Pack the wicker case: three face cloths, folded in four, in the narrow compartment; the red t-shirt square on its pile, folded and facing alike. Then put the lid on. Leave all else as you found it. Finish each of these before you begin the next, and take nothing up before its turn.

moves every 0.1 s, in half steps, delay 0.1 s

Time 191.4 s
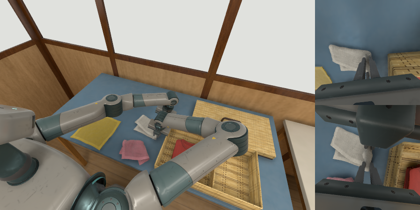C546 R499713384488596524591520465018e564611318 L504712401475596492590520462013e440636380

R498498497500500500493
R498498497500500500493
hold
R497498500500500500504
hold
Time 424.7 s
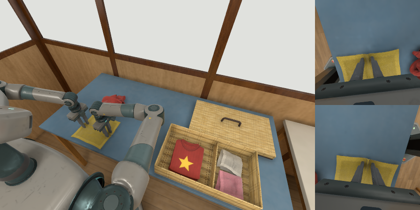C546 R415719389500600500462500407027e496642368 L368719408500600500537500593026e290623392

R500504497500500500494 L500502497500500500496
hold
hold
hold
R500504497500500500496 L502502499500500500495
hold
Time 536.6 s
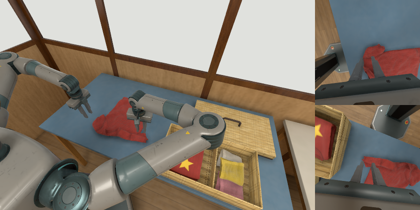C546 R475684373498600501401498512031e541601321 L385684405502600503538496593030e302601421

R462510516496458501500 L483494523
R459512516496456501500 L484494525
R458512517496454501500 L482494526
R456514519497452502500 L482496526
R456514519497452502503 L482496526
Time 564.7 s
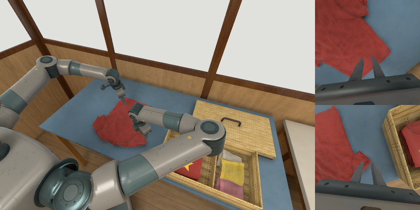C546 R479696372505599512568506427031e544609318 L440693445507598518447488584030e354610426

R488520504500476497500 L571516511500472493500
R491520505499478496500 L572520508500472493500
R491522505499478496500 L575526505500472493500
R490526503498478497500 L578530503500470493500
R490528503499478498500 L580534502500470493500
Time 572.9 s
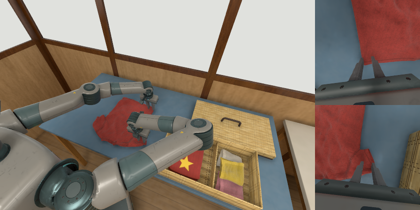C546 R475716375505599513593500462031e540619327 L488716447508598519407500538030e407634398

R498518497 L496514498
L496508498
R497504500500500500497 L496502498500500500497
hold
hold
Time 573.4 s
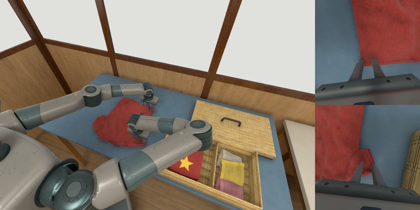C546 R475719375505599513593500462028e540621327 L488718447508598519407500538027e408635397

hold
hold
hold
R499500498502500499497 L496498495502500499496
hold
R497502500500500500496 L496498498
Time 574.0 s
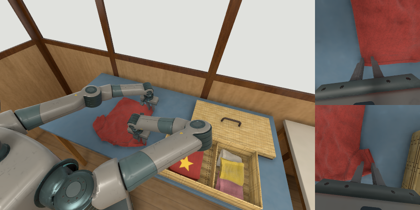C546 R475719375505599513593500462026e540621327 L489718447508598519407500538023e408635397

hold
R497502500500500500503
hold
R497502500500500500495 L494500499500500500497
hold
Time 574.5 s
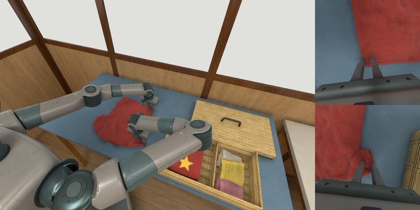C546 R475719375505599513593500462027e539621327 L489718447508598520407500538023e408635397

hold
hold
R497500500500500500497 L493498498500498500497
hold
R496502501502500499495 L492500499500500500496
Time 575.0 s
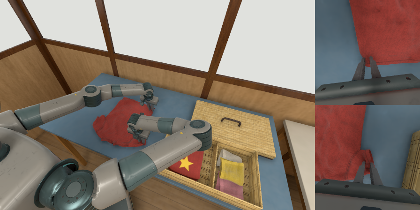C546 R474719375505599513593500462019e539621328 L488718447508598520407500537018e408635397

R493502500
R493502500500500500497 L492498499500500500497
R493502500 L490498500
R493502500500500500494 L490498500500500500494
R491502502500500500494 L488500501500500500494
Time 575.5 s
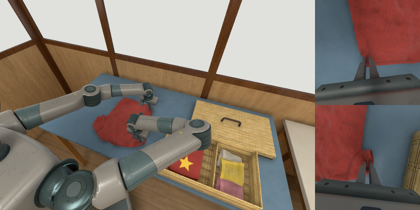C546 R474719375505599513593500462012e539621328 L488718447507598520407499537011e407635398

R491502502
R491502502 L491500502
hold
hold
hold
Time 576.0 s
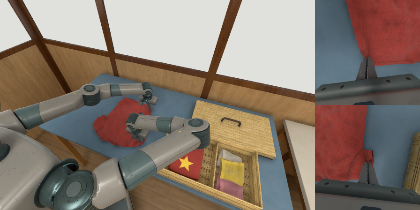C546 R473719376505599513593500462003e538621330 L486718448507598519407499537004e406635399

hold
R496492501 L493496498500500497500
R491482502500500497500e494484512 L493492498499500496500
R485468504499500496500 L490486500497500492500
R479456506498500494500 L488480501495502491500e472486526
R476450505498500494500 L487476503496502488500
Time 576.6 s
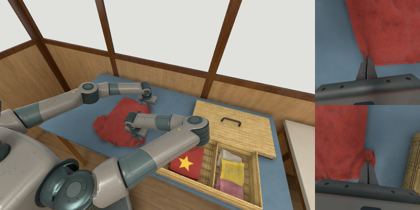C546 R471715377507599512593498462003e537618332 L486717448511598518407503537004e401634404

R475448510497500492500 L487476503496502488500
R470452510497500492500 L486480501496502488500
R467458513497500492500 L484482502495502486500
R460462513495500491500 L482484503495502486500
R454464515495500491500 L482484506493502485500
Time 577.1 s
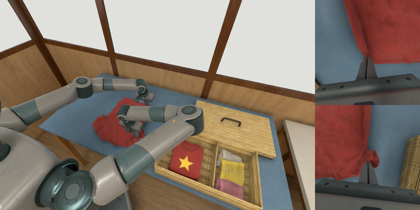C546 R465705379512599510592493462003e530611341 L483713449520597515409513539004e390631411

R449466519497500490500 L481486505493502485500
R446470519497502490500 L481488505493502485500
R447476520497502490500e433478564 L480492503492502483500
R446482519494502489500 L481492505492502483500
R446492519494500489500 L479496506492502483500
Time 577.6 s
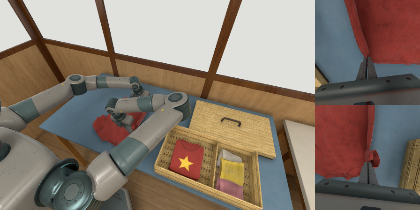C546 R454700383520598507591485462003e517606354 L479711451531595510411525539004e379632417

R445502520496500488500 L481498505493502480500
R445510520496500488500 L481502505493502480500
R443514521495502486500 L481502505491502479500
R445516520495500486500 L484500505491502479500
R449518519496500488500 L484502505493502480500
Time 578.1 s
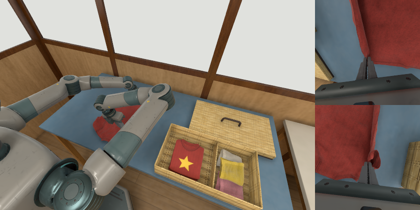C546 R443701388529596503589475462003e500607367 L476712452544590504416539538004e367636421

R460516513498500491500 L487502503495502484500
R472512509500500493500 L491500502497500490500
R485506504 L494500499498500494500
hold
hold
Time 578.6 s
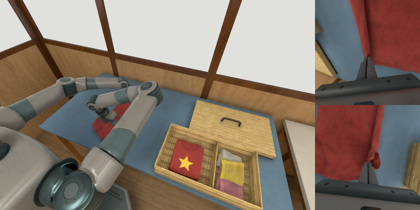C546 R437704390534594502588469463003e491609372 L474712453551586501420546538004e361640422

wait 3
L500498497
hold
L502498496
hold
L500498497
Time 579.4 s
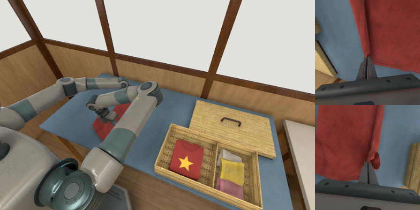C546 R437704390533594502588470463003e491609372 L474712453551586501420547538004e361640422

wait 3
R494502499499502498500 L499498498500500497500
R491506502498502497500 L497500500499500496500
R481514505496500495500 L493502500497500492500
R475522507498500494500 L491504502497502490500
R469528509498500491500 L488506501495502486500
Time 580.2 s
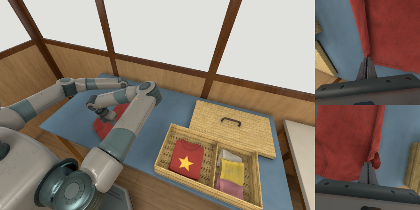C546 R435706391535594500587468463003e487611374 L474713453553585500421549537004e359642423

R466530511498500491500 L490506500495502484500
R467530513497500490500 L490506500493502485500
R469528512497500492500 L491504502495502486500
R475522507498500494500 L493504500496502488500
R482514503499500496500 Le490514497
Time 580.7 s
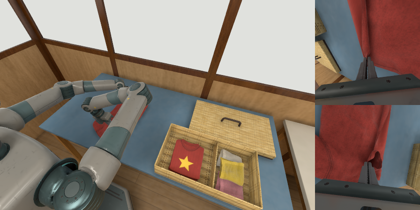C546 R428712394541591498584461463003e476617379 L472714454561579496427558536004e353648422

R491506502 L496500498498500494500
hold
L500498497
hold
hold
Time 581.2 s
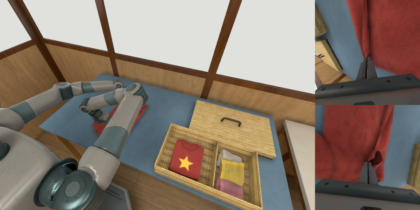C546 R427714395543590498584460463003e473618379 L471715454564576495430561536004e352649422

hold
hold
R502498499
R503498498 L502496496
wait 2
L500498497
hold
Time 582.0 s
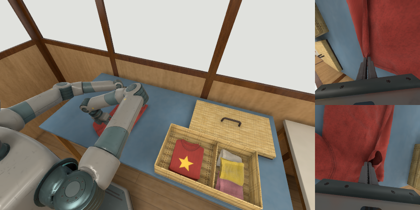C546 R427714394542591498584460463003e474618379 L472715454564577495430561536004e352649422

hold
R499500498500500500506 L500498497501500502504
L499498498
hold
hold
R499498498500500500508 L499498498500500500506
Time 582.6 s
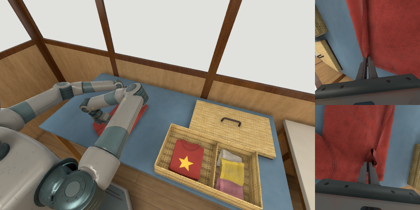C546 R427714395542590498584460463007e473618379 L471715454564577495429561536006e352649422

hold
R497498500500500500507 L496498498500500500506
R497498500 L494498499
R493498500 L493496500
R487496503 L488496501
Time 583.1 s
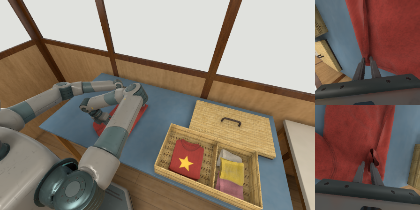C546 R426714395543590497584460463022e473618380 L471715454564577495429561536018e351649422

R478496507500500500503 L484496502
R470494510 L478496507
R464494512 L472496509500500500503
R463492511 L464494512
R466490511500500500503 L461492512
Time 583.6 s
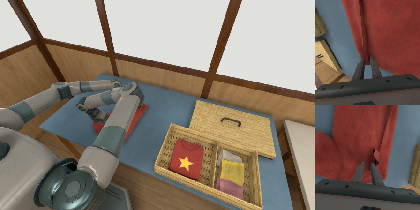C546 R420713397543590497584459463025e467618381 L466715456564577495429561536021e347649423

R473488508 L458492515
R482484506501500502500 L452488517501500502500e466488506
R494480502504500505500 L444484515503500508500
R503472500505500509500 L431472518507498515504
R508464501505500514500 L418462515510496525500
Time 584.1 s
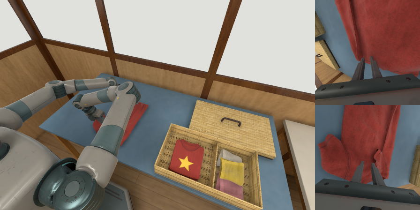C546 R416710399542591498584461463028e464617382 L456713460562578496428559536021e340647424

R510456503508498517500 L405452515514496535505
R512452503507498520500 L399446512515496539500
R512452503507498520500 L396446509513496540500e474416512
R515456506507500520500e564470478 L399452507514496537500e473422508
R517462509506500518500 L402458500511496534500
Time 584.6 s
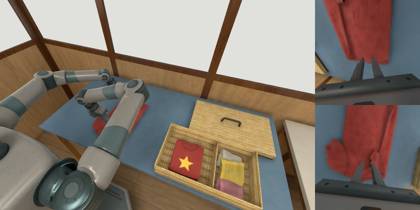C546 R419701400528596504589475462028e478610378 L434702463539592507414534538026e329628427

R524468515508500517500 L403464492509498528500
R530472522507498515500 L401468480507498525503
R538474534508498514500 L398470470504498522500
R546474543508498514500 L395472459503498520500
R553476550508498514500 L392472452501498522500e436466489
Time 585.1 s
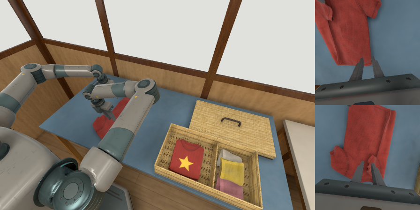C546 R424695405518598508592486462028e488607374 L415696460523596513409517538029e320620427

R556476553507500512500 L395474445500500520500e436464486
R555480556509500511500 L399474444500500520500
R553482553507500510500 L407480445499500516500
R548484549507498510500 L418480449498498514500
R540486540506498508500 L434484457499500511500
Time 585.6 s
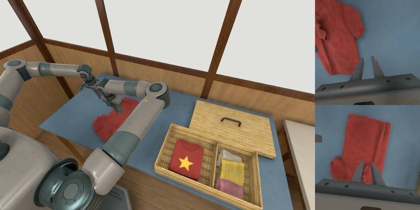C546 R436691418509599514593497462028e502607366 L392691449510599514407504538029e302612423

R529490528 L452490467497500510500
R521494517504500502500 L470494478
R510496507
L495496494
hold
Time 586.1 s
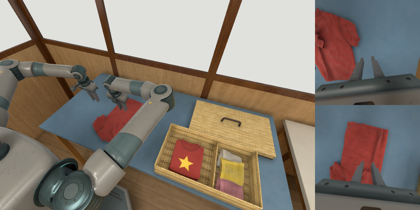C546 R440690422506598516593500463028e505608364 L385689445506599513407500538029e298611421

hold
hold
R500500510 L500500487
R502504526 L499504476
R503510553503500500500 L495510458
R505516575504500499500 L492516443e493506498
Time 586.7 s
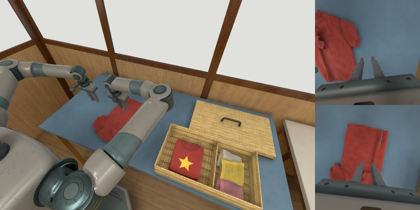C546 R441690425507598516593500463028e505608365 L385690442506599513407500538029e298611421

R503520596 L491520429e493508498
R503524609506500498500 L491524419500500500503e496506498
R502526614506500498500 L493526415e497514500
R498528612506500498500 L493528419e498518501
R494526600506500498500 L496528430e510522503
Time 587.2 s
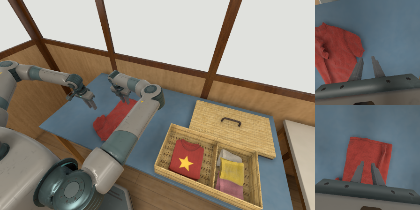C546 R441696449507598519593500463028e491614373 L382696426506599513407500537032e295613421

R490528586 L500528442e514518505
R484530568 L506530455e515520506
R477530555 L509530465
R469534549 L509534473
R466538544 L510538477
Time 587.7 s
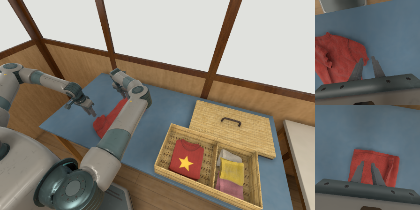C546 R437703464508598520593500463028e476622379 L383702417505599513407500538032e298617422

R463540541 L511538479
R464540538 L513538480
R467538533 L512534483
R471532528 L511532484
R477524520 L507524487
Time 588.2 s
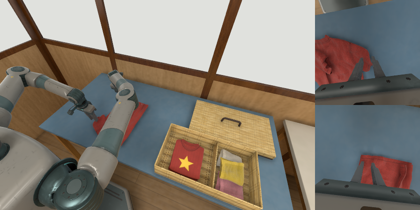C546 R430712473508598520593500463028e458630382 L385711413505599513407500538032e302623423

R484516512 L505518491
hold
L502502496
hold
hold
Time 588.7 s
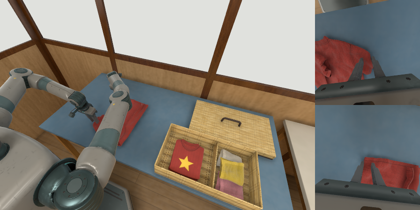C546 R428714475508598520593500463028e453632382 L386713412506599513407500538032e303625423

hold
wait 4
R502500496 L503504498
R502506496 L503510498
R502514493 L505518496
R502520493 L503524498
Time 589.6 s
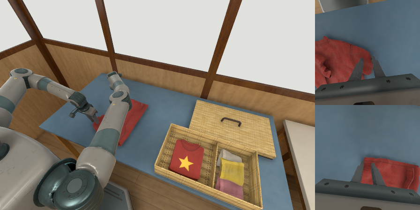C546 R428715475508598521593500463028e452633382 L386715412506599513407500538032e303626423

R502520493 L502524496
R504516495 L502518496
R502510496 L502510496
hold
hold
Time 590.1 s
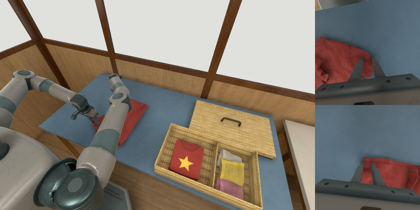C546 R428718475508598521593500463028e452635382 L387718412506599513407500538032e304629423

hold
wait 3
L502498499
R501498494500500500495 L502498499501500502494
hold
hold
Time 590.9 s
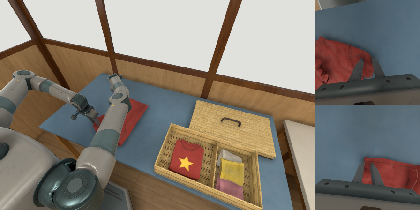C546 R428718474508598520593500463023e451635382 L387719412505599513407500538026e304629423

R502498496
R502498496501500502497 L502498496500500500497
hold
R504498495503500500497 L505498496500500500495
R505498494 L505500496
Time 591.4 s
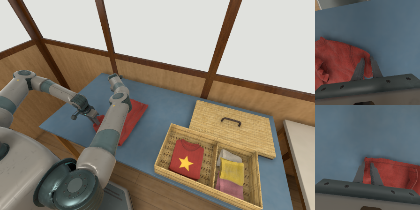C546 R428718474508597521593500463018e452635382 L387718412505599513407500538018e305629423

R505498494500500500497 L505500496500500500497
R508500494 L506498495
R505500494500500500496 L506498495500500500495
R508498494 L509498495e512498503
R508498494500500500495 L509500495500500500495e512498503
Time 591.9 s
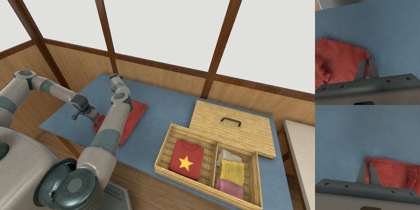C546 R429718474508597521593500462011e454634382 L388719411505599513407500538011e306629424

R510498493500500500495 L511498494500500500495e511494504
R510500493 L508500494e510498503
Le508500501
hold
R502498496500500500490 L502498499500500500490
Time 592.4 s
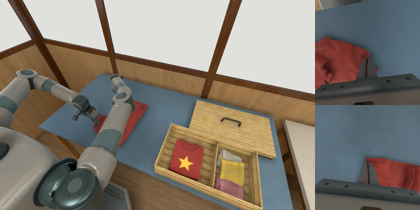C546 R430718473508597521593500463005e456634382 L389719411505599513407500537005e308628424

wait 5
L502500499
hold
hold
hold
R504496495501500502500 L503494498501500502500
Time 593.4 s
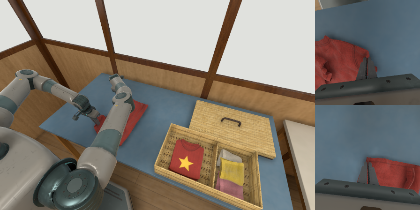C546 R431718473508597521593500462004e456634382 L389719411505599513407500537004e308628424

R504492495502500503500 L505486496
R506486495502498506500 L509474495502500503500
R508480494505498509500 L512466493502500506500
R508478491504498512500 L515460491503500508500
R511478491504500512500 L519462488503500508500
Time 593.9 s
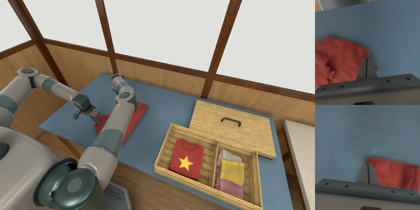C546 R432716473504597523593505463004e463632381 L391714410503599514407497537004e312625425

R511480491505498514500 L521464489503498508500
R510482493505498514500 L526468488505498509500
R514484492505498514500 L530468487505498509500
R515486491505498514500 L535470483504500512500
R517486489507498515500 L541470481504500512500
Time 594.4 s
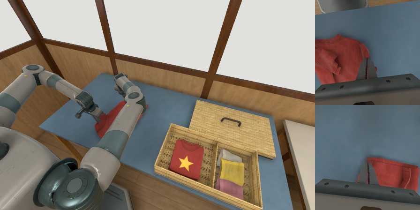C546 R434713472495596526592515465004e474631378 L397707408496599517407490536004e323621427

R519488488508498517500 L543474480504500512500
R517490489506498518500 L545480480504500512500
R517492489506498518500 L545486480506500511500
R515496491506498518500 L545494480507498512500e590490496
R518498491507498520500 L547500479507498512500
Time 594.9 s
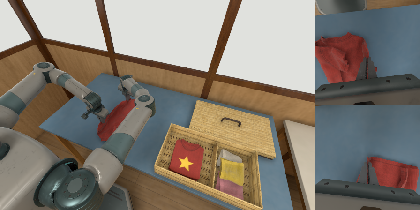C546 R438711470483594531590527467004e487633374 L406703404488597520409481536004e341618428

R520500490509498521500 L549506478507498515500
R520502490510498523500 L552512475507500515500
R520502490510498523500 L555516476507500515500
R517504489510496523500 L553516477507500515500
R515504491509496521500 L547516479505500514500
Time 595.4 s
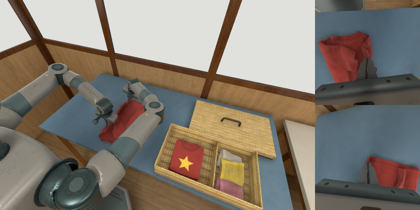C546 R442712469470588536586542470004e496637369 L416706400478595524411470534004e358619425

R514504492508498517500 L541516481506500511500
R510502493505498514500 L531514484503500508500
R506502495505500509500 L521508489504500505500
L511504494
L505500496
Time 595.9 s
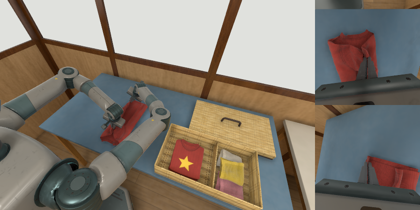C546 R444713468459582539581553474004e503644363 L424709397471592527413463533004e374622420

hold
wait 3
R496498498 L497498500
R494498499
hold
L497498500
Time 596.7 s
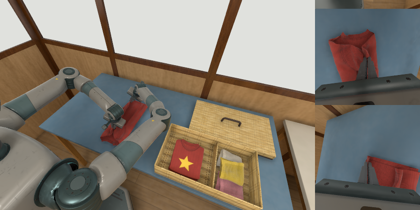C546 R444713468459582539581553474004e503644363 L424709397471592527413463533004e374622420

L497498500501498502500
hold
hold
L499498498500500500500
hold
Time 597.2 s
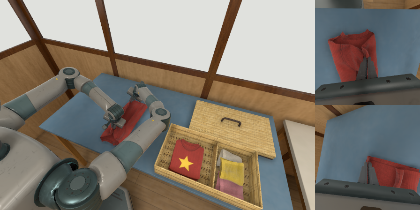C546 R444713468459582539581553474004e503644363 L424709397470592527413463532004e374622420

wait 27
R500500497502498503500 L500502497501500502500
R503502498504498505500 L504508495501500504500
R505504496506498511500 L508514494502500506500
R506506495505498514500 L510516493502500506500
R505506494505500514500 L509516495502500506500
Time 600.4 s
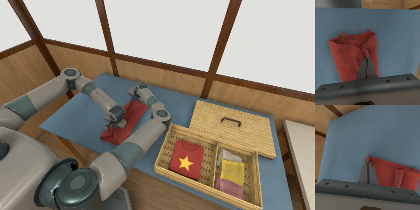C546 R445714468455579541578557476004e504647361 L425711397468591528414460532004e377624419

R505504496506500511500 L506514495504500505500
L503508498502500503500
hold
hold
hold
